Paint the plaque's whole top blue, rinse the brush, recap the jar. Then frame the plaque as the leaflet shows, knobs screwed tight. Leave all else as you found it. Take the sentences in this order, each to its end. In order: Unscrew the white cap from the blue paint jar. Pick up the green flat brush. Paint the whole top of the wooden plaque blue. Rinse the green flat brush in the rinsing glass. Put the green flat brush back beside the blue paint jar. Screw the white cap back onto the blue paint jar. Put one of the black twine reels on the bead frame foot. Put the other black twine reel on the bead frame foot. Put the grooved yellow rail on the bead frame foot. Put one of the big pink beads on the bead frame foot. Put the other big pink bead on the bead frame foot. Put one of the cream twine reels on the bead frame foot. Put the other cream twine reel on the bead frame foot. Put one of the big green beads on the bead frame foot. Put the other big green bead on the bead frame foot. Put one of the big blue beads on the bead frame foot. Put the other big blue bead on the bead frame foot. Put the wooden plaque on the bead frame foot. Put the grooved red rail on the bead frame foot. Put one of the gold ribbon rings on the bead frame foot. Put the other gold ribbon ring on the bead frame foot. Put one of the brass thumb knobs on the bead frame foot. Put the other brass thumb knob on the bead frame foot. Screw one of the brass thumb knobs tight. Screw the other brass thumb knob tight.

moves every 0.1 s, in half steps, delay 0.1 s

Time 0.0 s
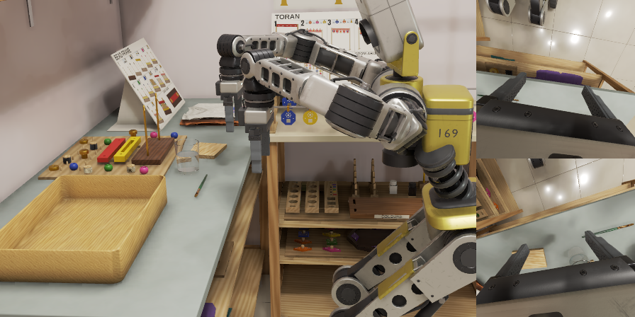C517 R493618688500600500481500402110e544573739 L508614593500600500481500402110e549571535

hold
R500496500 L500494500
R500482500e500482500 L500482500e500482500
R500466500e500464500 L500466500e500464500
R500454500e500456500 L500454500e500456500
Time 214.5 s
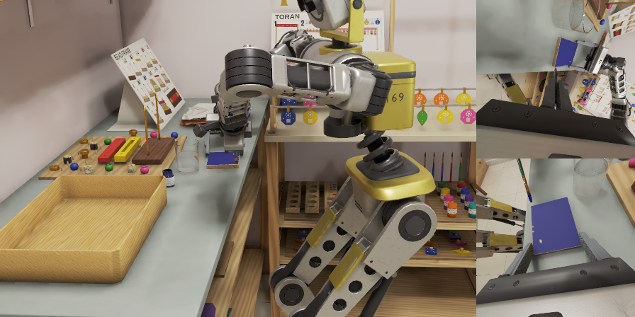C517 R485646711497567426400500504089e546577777 L493625663500564577502423564005e502557557

L498500517
L496500537
L495502558
L493502575
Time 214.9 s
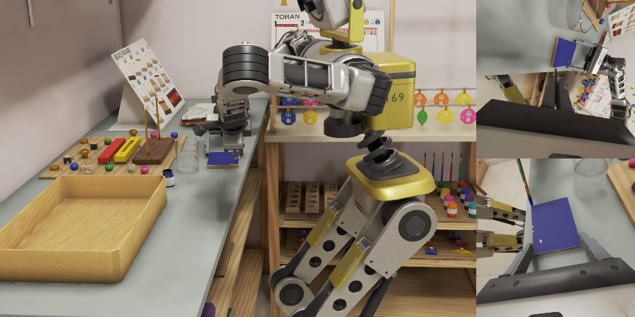C517 R485646711497567426400500504089e546577777 L493625669500564577503423564005e499553567

L492502585
L493504581
L493508557
L495512531
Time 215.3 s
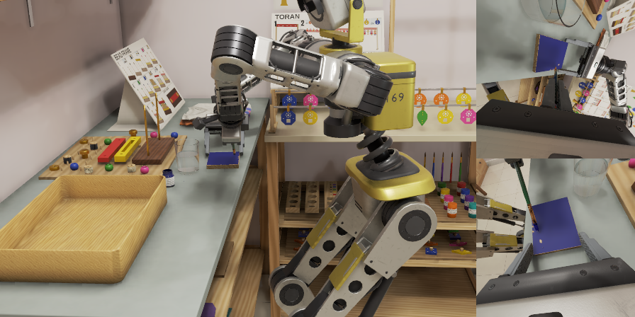C517 R485646711497567426400500504089e546577777 L492626686501565576503424565005e496549587

L497510509
L500508494
L498506490
L498504487
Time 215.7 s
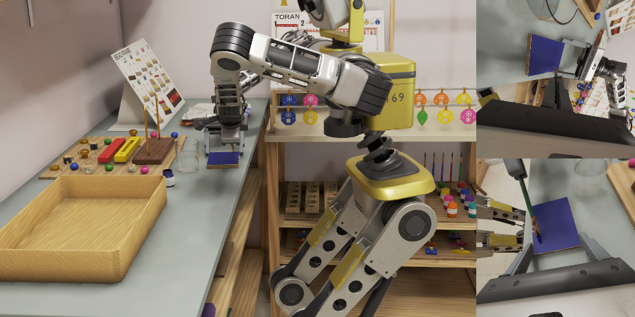C517 R485646711497567426400500504089e546577777 L491627688500563578503422563005e496549588

L500504486
L501502487
L500494489
L501486490e501504476
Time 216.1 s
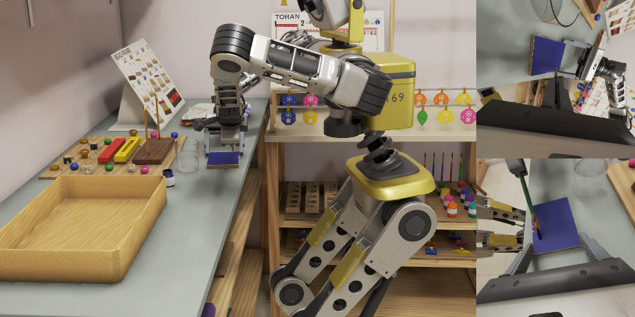C517 R485646711497567426400500504089e546577777 L491627686500564577503423563005e496550585

L510488490
L516500485
L516510485
L511516488
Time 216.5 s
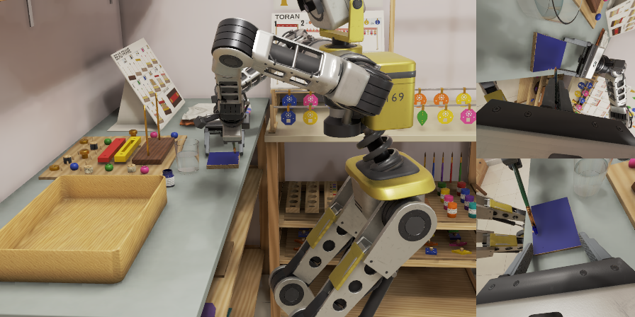C517 R485646711497567426400500504089e546577777 L493626683500564577502423564005e499542588

L505512491
L501508490
L501504487
L502504486
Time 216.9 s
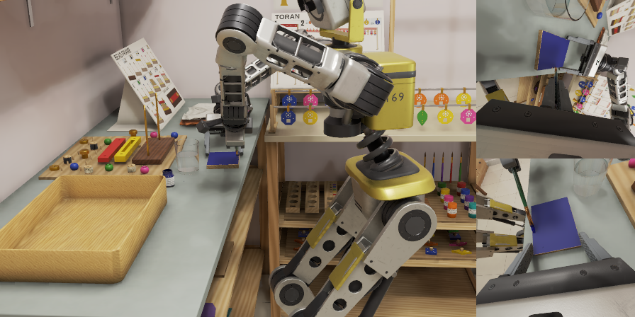C517 R485646711497567426400500504089e546577777 L494627682500563578503422563005e499541588

L501504487
L501504487
L501504487
L501504487
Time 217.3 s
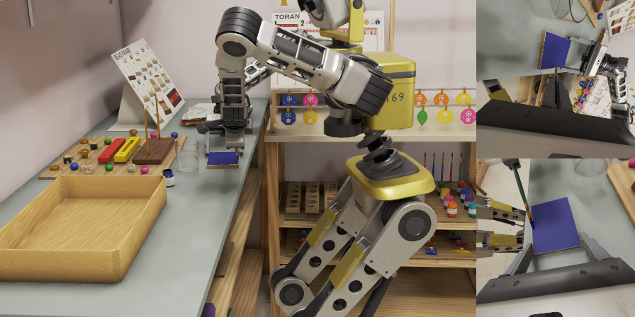C517 R485646711497567426400500504089e546577777 L494627679500563578503422563005e499542585

L500504489
L500504489
L501494490
L500486492
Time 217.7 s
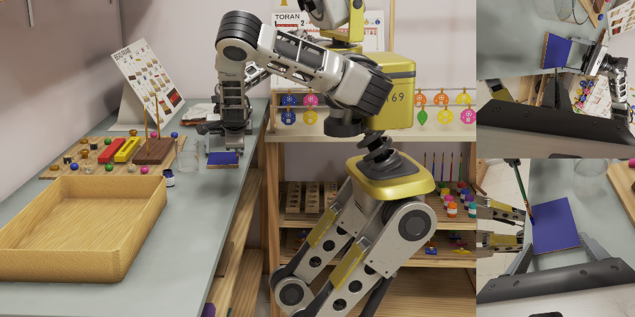C517 R485646711497567426400500504089e546577777 L494627677500564577503423563005e499544580

L498486496
hold
hold
hold
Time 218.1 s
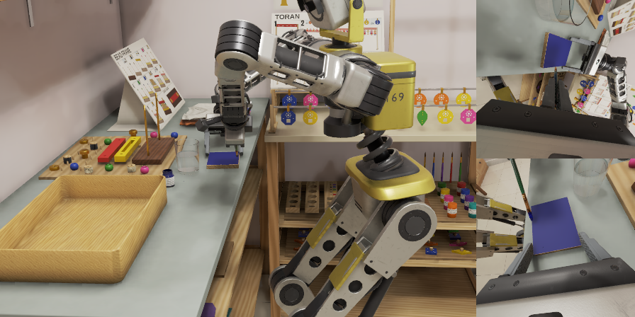C517 R485646711497567426400500504089e546577777 L494625676500564576502424564005e499547576

hold
hold
hold
hold
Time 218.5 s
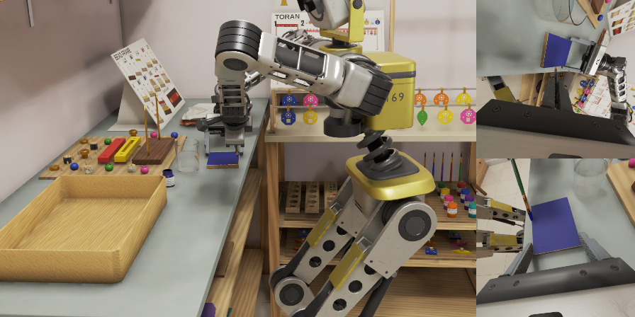C517 R485646711497567426400500504089e546577777 L494625676500564577502423564005e499547576

hold
hold
hold
hold
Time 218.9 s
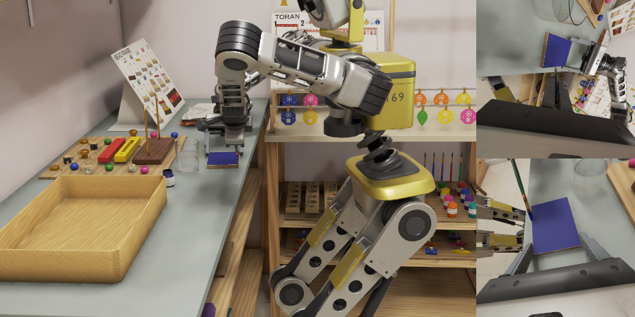C517 R485646711497567426400500504089e546577777 L494625676500564577502423564005e499547576

hold
hold
hold
hold
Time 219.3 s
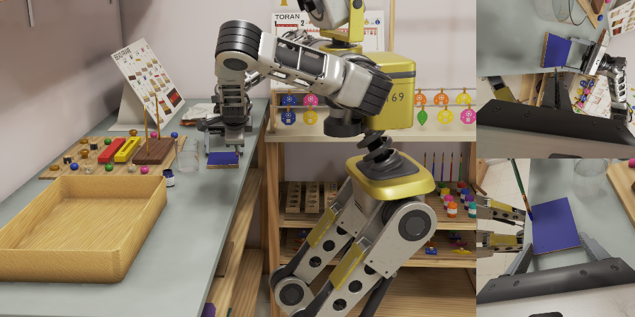C517 R485646711497567426400500504089e546577777 L494625676500564577502423564005e499547576

hold
hold
hold
hold
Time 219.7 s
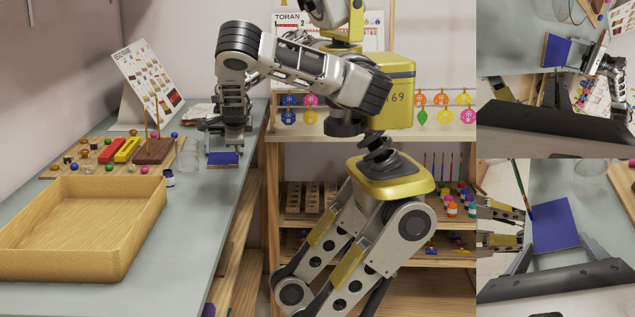C517 R485646711497567426400500504089e546577777 L494625676500564577502423564005e499547576

hold
hold
hold
hold
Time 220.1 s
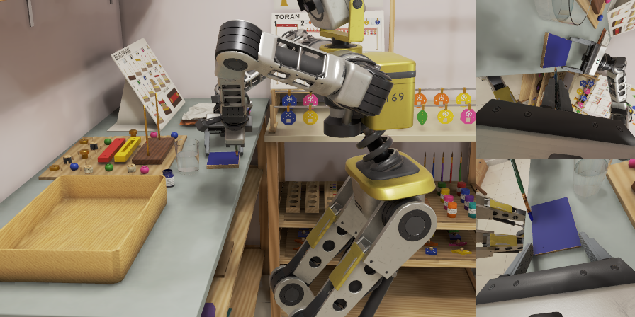C517 R485646711497567426400500504089e546577777 L494625676500564577502423564005e499547576

R500500500500500500521
hold
hold
hold
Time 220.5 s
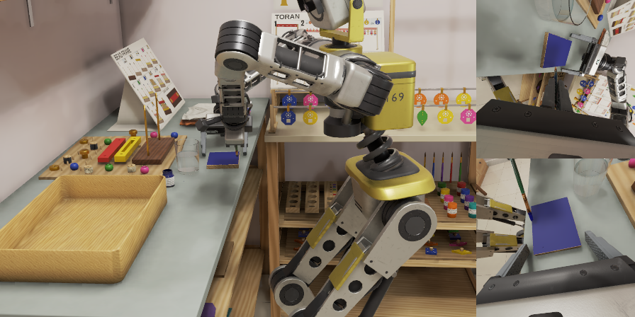C517 R485646711497567426400500504110e546577777 L494625676500564577503423564005e499547576

hold
hold
hold
hold
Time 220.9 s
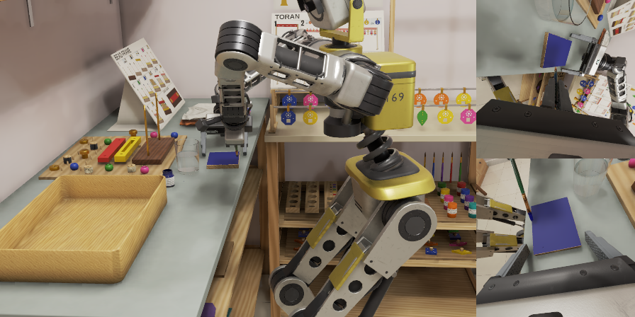C517 R485646711497567426400500504110e546577777 L494625676500564577502423564005e499547576

hold
hold
hold
R500498500 L500498500
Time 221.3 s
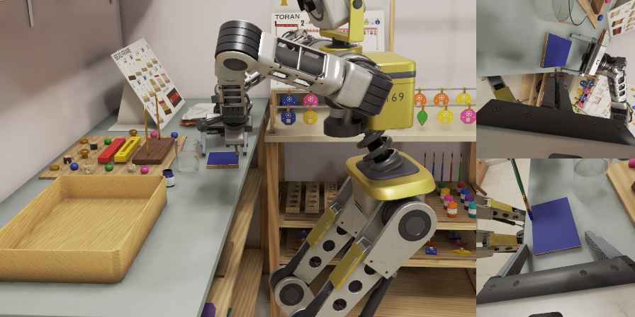C517 R485646711497567426400500504110e546577777 L494625676500564577502423564005e499547576

R500482500 L500482500
R499464499500502500500 L497464500497500500500
R494450500503510497500 L483450501489500500500
R487442502506518497500 L466442501479502502500
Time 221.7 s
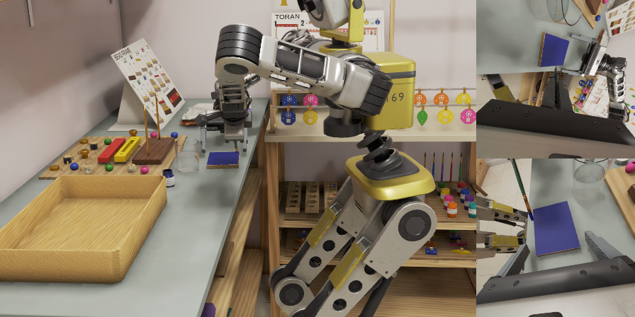C517 R484640711496567426400500505110e549576778 L493620676500566575503425566005e499549571

R480448503507526496500e528504499 L453440500470504502500
R479456505510532493500 L448442500466504501500
R476460505510534493500 L446446502465504503500
R477460504510534493500 L445448498463504504500
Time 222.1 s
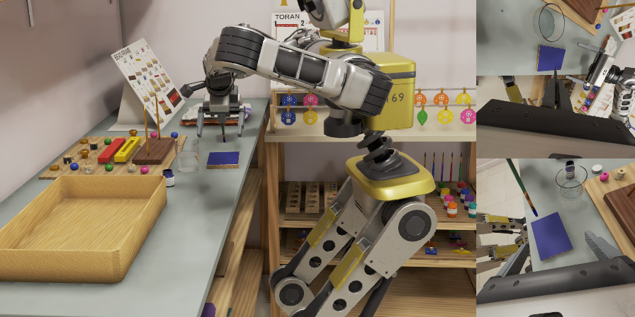C517 R480629712484573433404504526110e554576777 L483606676501581558506442581005e499546577

R479460505510534493500 L442454498465504503500
R479462505510534493500 L438460499465504503500
R479462505508532491500 L435472499465504503500
R479460505508532491500 L436484501468504503500
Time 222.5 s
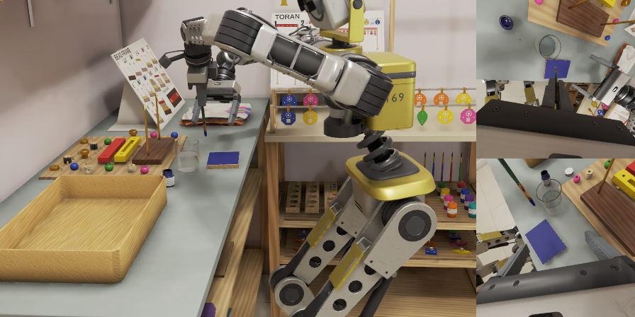C517 R475620713473579444414506551110e554575777 L469596676501594534510466594005e499542594

R478460506508534494500 L448494500476502502500
R479460505507536498500 L462500500483500503500
R479458505504536498500 L477502498490500502500
R478458506503536500500
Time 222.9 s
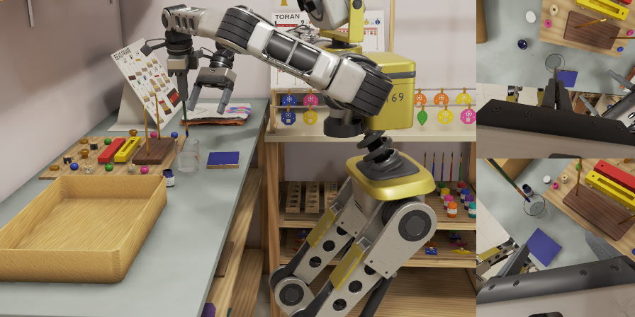C517 R471611715463583458431505572110e550575778 L459595676500598518512482598005e499544607

R476458505501536501500
R479458505502534504500
R479458505502534504500
R479458505501536501500
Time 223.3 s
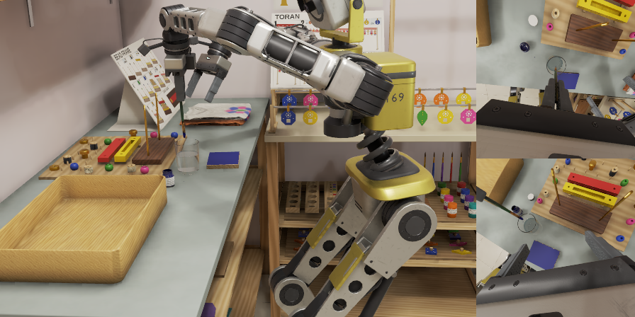C517 R466602716451582471452503588110e545574777 L459595676500599517512483598005e499544607

R479458505501536501500
R479458508502536504500
R482460508502534504500
R483464506501530501500
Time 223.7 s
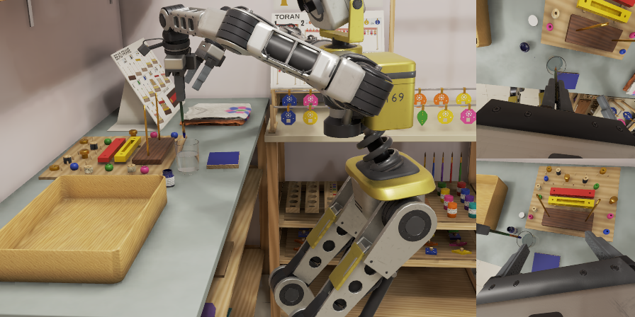C517 R461592718444581486478501598110e535573776 L459595676500599517512483598005e499544607

R485472505501524501500
R489480503501518501500
R496490502
hold
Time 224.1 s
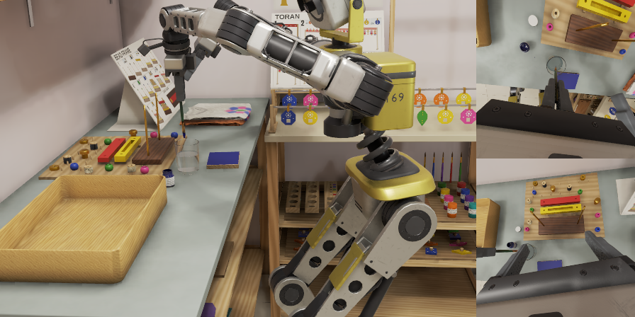C517 R458586718442581497494500600110e528572774 L459595676500599517512483598005e499544607

hold
hold
hold
R500502500
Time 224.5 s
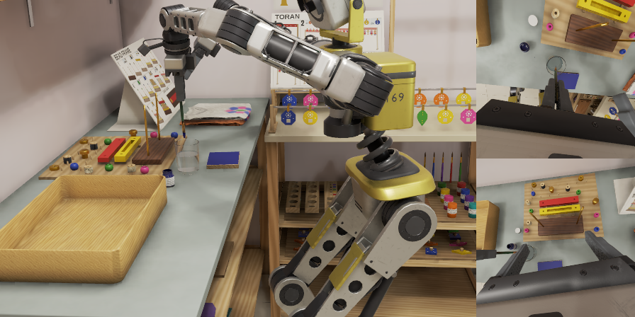C517 R458586719442581497494500600110e528572774 L459595676500598517512483598005e499544607

hold
hold
hold
hold
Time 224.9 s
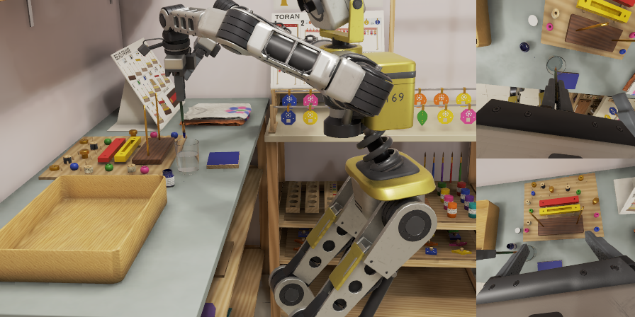C517 R458587719442581497494500600110e528572774 L459595676500598517512483598005e499544607

hold
hold
hold
hold
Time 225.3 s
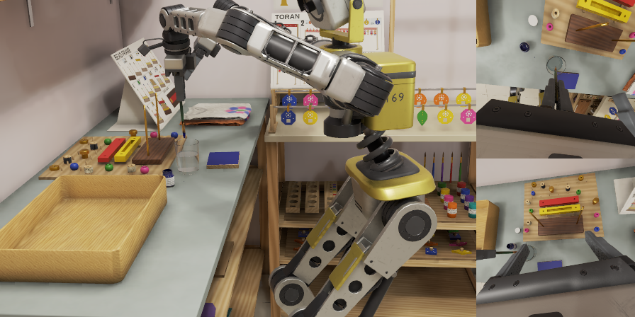C517 R458587719442581497494500600110e528572774 L459595676500598517512483598005e499544607

hold
hold
hold
hold
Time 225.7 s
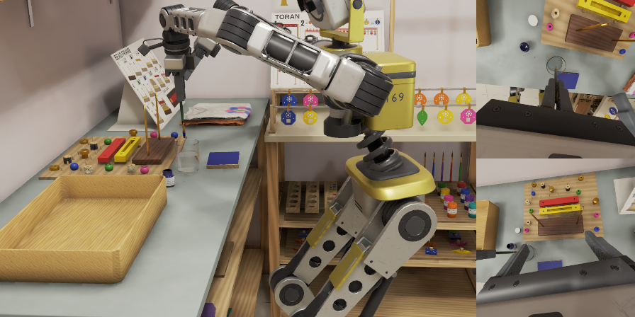C517 R458587719442581497494500600110e528572774 L459595676500598517512483598005e499544607

hold
hold
hold
hold
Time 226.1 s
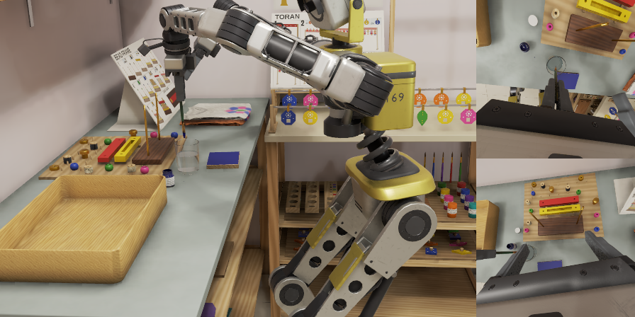C517 R458587719442581497494500600110e528572774 L459595676500598517512483598005e499544607

L500502500
L501516501
L504532501
L504546504
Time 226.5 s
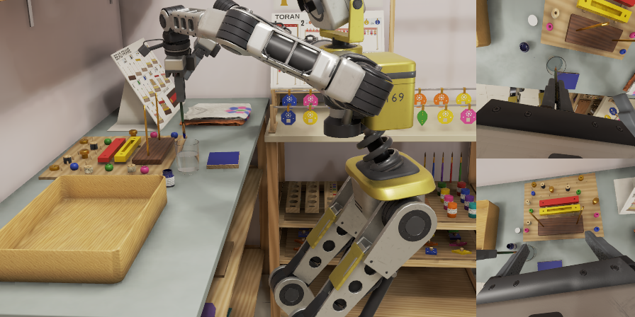C517 R458587719442581497494500600110e528572774 L459598676500598517512483598005e499545606

L502554507
L502556510
L502554510
L500546508
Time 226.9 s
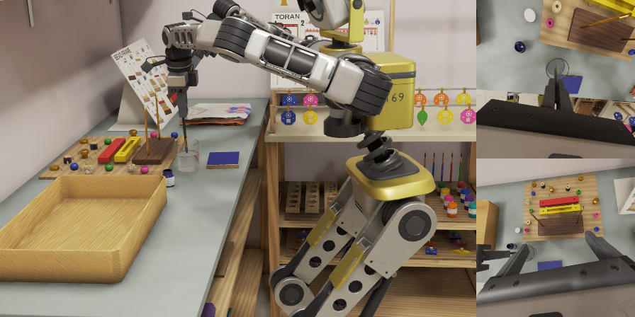C517 R458587719442581497494500600110e528572774 L460609678500599517512483598005e497550607

L500536508
L500520514
L501506517
L490500505
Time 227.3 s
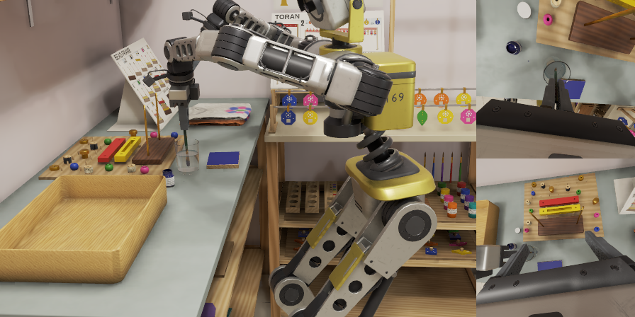C517 R458587719442581497494500600110e528572774 L460616681500599517512483598005e496553610

L480500487
L492500476
L513500477
L525498493
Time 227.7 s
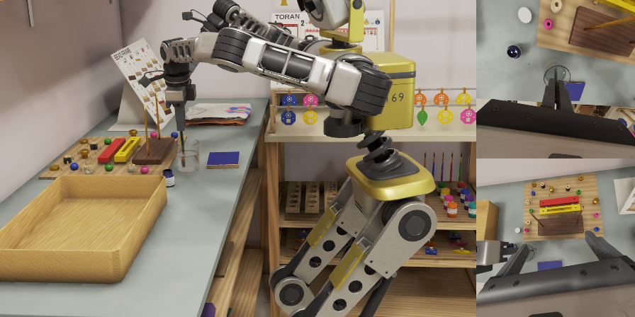C517 R458587719442581497494500600110e528572774 L458616678500598517512483598005e496552606

L524500512
L508500524
L488500524
L475500507
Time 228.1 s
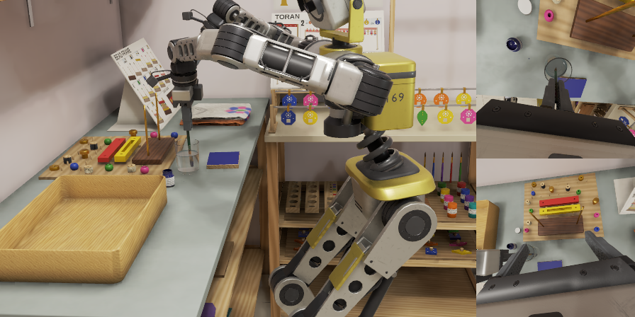C517 R458587719442581497494500600110e528572774 L461616681500599517512483598005e496553609

L474500487
L492500476
L515500475
L525498493
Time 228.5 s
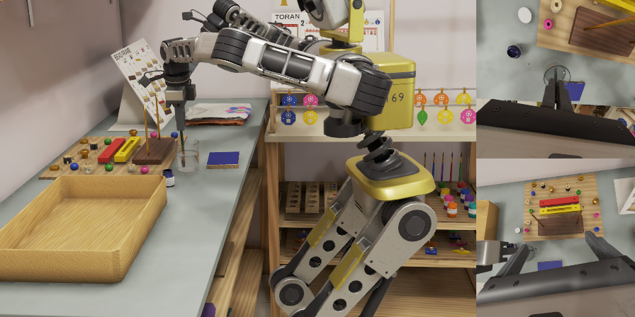C517 R458587719442581497494500600110e528572774 L458616678500598517512483598005e496552606

L524500512e506486503
L508500524
L487500523
L475502507
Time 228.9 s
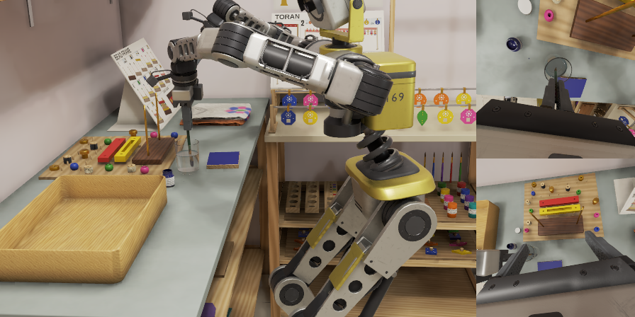C517 R458587719442581497494500600110e528572774 L461616680500599517512483598005e496552610

L476500488
L492500476
L513500477
L525500493
